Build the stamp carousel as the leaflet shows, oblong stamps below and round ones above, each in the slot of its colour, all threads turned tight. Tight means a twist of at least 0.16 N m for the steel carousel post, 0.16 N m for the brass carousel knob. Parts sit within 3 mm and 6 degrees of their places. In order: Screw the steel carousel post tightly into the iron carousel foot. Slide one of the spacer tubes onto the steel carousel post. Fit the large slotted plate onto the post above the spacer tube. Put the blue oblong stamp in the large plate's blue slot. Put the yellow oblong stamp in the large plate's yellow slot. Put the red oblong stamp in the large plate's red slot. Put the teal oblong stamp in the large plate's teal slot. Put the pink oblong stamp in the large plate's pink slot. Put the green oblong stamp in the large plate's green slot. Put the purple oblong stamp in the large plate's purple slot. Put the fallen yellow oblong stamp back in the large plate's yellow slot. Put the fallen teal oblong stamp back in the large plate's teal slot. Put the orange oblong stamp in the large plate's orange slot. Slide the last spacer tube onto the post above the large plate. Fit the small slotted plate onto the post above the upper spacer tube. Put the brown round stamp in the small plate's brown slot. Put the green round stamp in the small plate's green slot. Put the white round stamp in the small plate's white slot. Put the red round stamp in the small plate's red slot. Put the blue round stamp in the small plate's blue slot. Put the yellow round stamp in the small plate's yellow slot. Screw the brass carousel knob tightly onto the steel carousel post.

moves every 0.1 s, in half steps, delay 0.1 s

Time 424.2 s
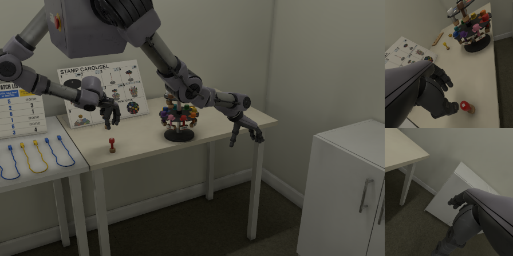C524 R555676623500600500587500549096t515488623i526605624m505606625r484606622l460602603e495591547 L416667642499600501464501407034t515478625i523428625m505429626r489460566l473462559e348584577

hold
L500500500
hold
L502504499
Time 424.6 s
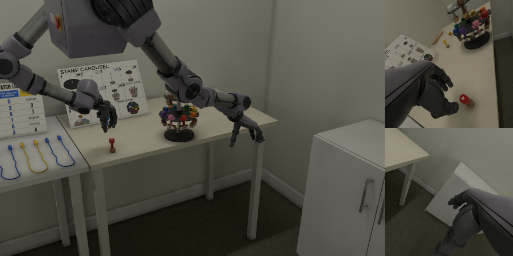C524 R555676623500600500587500548096t515488623i526605624m505606625r484606622l460602603e495591547 L414669641500600500464500407034t515478625i523428625m505429626r489460566l473462559e346582577

L507520500
L512538497
L514548496497502499500
L511548495
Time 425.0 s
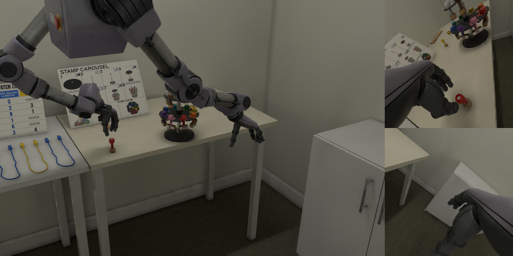C524 R555676623500600500587500549096t515488623i526605624m505606625r484606622l460602603e495591547 L416674640500600500464500407034t515478625i523428625m505429626r489460566l473462559e348585577

L506538501500500500500
L503530501
L500518500
hold
